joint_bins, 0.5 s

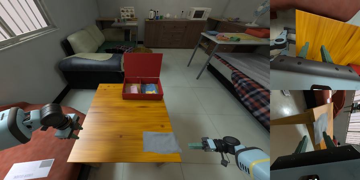R joints 37 51 -31 63 130 -76 -36, 374 -359 565, 8 90 -42, -2 43 90, 52. L joints 88 69 -80 118 71 -73 -40, 410 326 693, 0 -8 -100, 100 -1 0, 41. Torso joints 332. Base. Head 0 45. Camera 219 0 1234, 71 0 -71, 0 -100 0

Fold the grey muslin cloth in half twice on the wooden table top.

128 121 125 130 124 135 129 120 128 128 128 128 128 128 128 94 128 128 128 128 128 128
